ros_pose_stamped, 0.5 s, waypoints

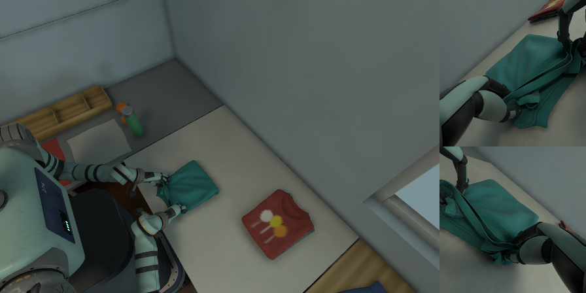R 340 -34 16, 8 18 -98, 99 7 10, 4, tips 14 41 104, 18 55 106, 4 61 104. L 339 111 16, 9 -18 -98, -99 5 -10, 5, tips 13 -41 103, 18 -56 105, 4 -62 104. Base. Camera 347 -417 980, 28 49 -83, 84 -54 -3
right_pose: {position: {x: 0.3399, y: -0.0340, z: 0.0164}, orientation: {x: -0.675, y: -0.731, z: -0.096, w: 0.031}}
right_gripper: {position: 0.0042}
right_thumb: {thumb_x: 0.0140, thumb_y: 0.0410, thumb_z: 0.1043}
right_index: {index_x: 0.0183, index_y: 0.0548, index_z: 0.1058}
right_middle: {middle_x: 0.0042, middle_y: 0.0608, middle_z: 0.1038}
left_pose: {position: {x: 0.3389, y: 0.1109, z: 0.0158}, orientation: {x: 0.682, y: -0.725, z: 0.096, w: 0.030}}
left_gripper: {position: 0.0051}
left_thumb: {thumb_x: 0.0131, thumb_y: -0.0411, thumb_z: 0.1030}
left_index: {index_x: 0.0175, index_y: -0.0555, index_z: 0.1052}
left_middle: {middle_x: 0.0037, middle_y: -0.0620, middle_z: 0.1037}
base: {forward: 0.0000, left: 0.0000, turn_left: 0.000}

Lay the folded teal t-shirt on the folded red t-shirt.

right_pose: {position: {x: 0.3394, y: -0.0342, z: 0.0121}, orientation: {x: -0.675, y: -0.731, z: -0.092, w: 0.033}}
right_gripper: {position: 0.0000}
right_thumb: {thumb_x: 0.0144, thumb_y: 0.0560, thumb_z: 0.0980}
right_index: {index_x: 0.0170, index_y: 0.0415, index_z: 0.1016}
right_middle: {middle_x: 0.0040, middle_y: 0.0573, middle_z: 0.1034}
left_pose: {position: {x: 0.3393, y: 0.1121, z: 0.0288}, orientation: {x: 0.678, y: -0.726, z: 0.112, w: -0.012}}
left_gripper: {position: 0.0465}
left_thumb: {thumb_x: 0.0132, thumb_y: -0.0082, thumb_z: 0.1042}
left_index: {index_x: 0.0177, index_y: -0.0703, index_z: 0.1051}
left_middle: {middle_x: 0.0037, middle_y: -0.0692, middle_z: 0.1051}
